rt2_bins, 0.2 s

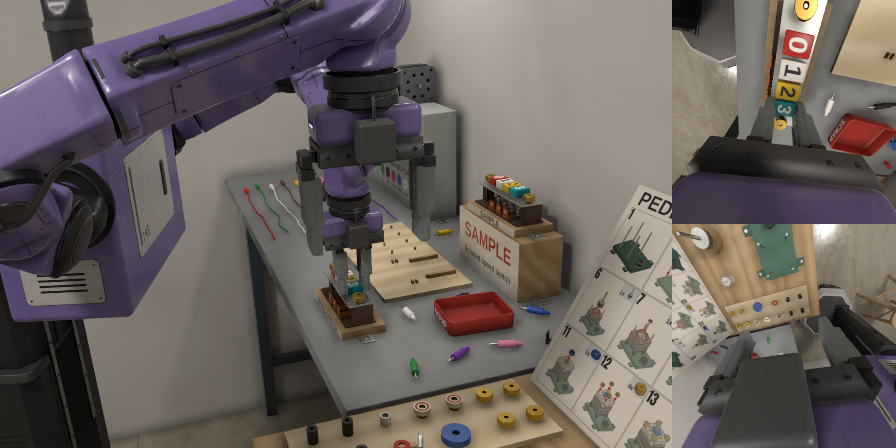R 450 -369 313, 0 0 -100, -97 -23 0, 94. L 427 20 74, 0 0 -100, 95 30 0, 27. Base. Camera 441 -968 545, -3 94 -35, 100 1 -6

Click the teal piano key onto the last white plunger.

0 128 128 128 128 128 128 0 128 128 128 128 128 128 73 128 128 128
